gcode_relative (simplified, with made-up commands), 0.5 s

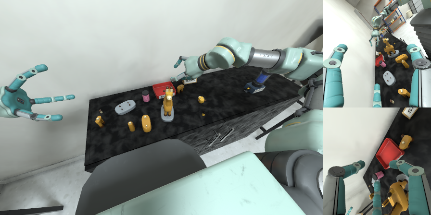R 529 -261 180, 66 33 -67, -73 6 -68, 65, tips 0 -40 147, 35 20 146, -35 20 146. L 442 203 262, 4 -100 -7, -98 -3 -21, 142, tips 0 82 147, 71 -41 147, -71 -41 147. Base. Camera 97 -25 508, 60 -21 -78, -33 -95 0

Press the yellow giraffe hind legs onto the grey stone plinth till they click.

T1 G91 G1 X25.0 Y-34.6 Z-34.4 A-19.8 B19.2 C16.5 S65.7
